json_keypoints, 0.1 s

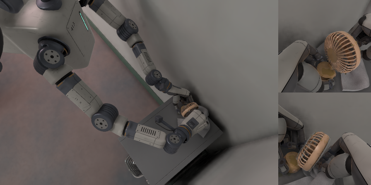R 608 -228 53, 30 35 -89, 59 66 46, 0, tips 19 38 125, 17 51 125, 6 45 63, -10 43 56, -22 42 51. L 567 -192 16, 34 -69 -64, -92 -39 -7, 24, tips 15 -18 124, 14 -71 125, 6 -45 62, -10 -43 56, -22 -42 51. Camera 440 -467 855, -12 38 -92, 99 13 -7
{"right": {"points": [572.1, -270.2, 159.7, 602.6, -234.6, 48.8, 614.3, -221.3, 58.1], "thumb": [18.9, 38.1, 124.5], "index": [16.6, 51.4, 125.5], "middle": [6.1, 45.1, 62.5], "ring": [-10.3, 43.1, 55.9], "little": [-22.1, 42.0, 50.9]}, "left": {"points": [526.6, -108.8, 92.4, 546.9, -200.5, 14.4, 587.8, -183.2, 17.4], "thumb": [14.6, -18.3, 124.3], "index": [14.2, -70.8, 125.1], "middle": [6.2, -44.7, 62.3], "ring": [-10.2, -43.1, 56.1], "little": [-22.0, -41.7, 50.6]}}

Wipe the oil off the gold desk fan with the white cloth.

{"right": {"points": [557.2, -282.3, 157.7, 587.9, -246.8, 46.8, 599.6, -233.5, 56.1], "thumb": [20.8, 76.6, 103.2], "index": [25.5, 14.7, 102.2], "middle": [6.1, 45.1, 62.4], "ring": [-10.4, 43.3, 55.8], "little": [-21.7, 42.0, 50.8]}, "left": {"points": [526.6, -108.8, 92.4, 553.8, -197.5, 15.0, 580.9, -186.0, 17.0], "thumb": [15.9, -42.1, 118.3], "index": [18.0, -46.8, 118.1], "middle": [6.2, -44.8, 62.2], "ring": [-10.6, -42.5, 55.9], "little": [-21.6, -41.7, 50.5]}}
